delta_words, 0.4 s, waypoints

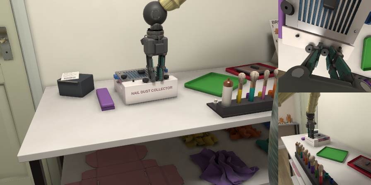R 55 281 896, 0 100 0, 96 0 29, 22. Base. Camera 387, -2 37 93, 100 4 0

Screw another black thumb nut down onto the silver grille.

R up 24 away 5 ccw 6 close 3 B500500500
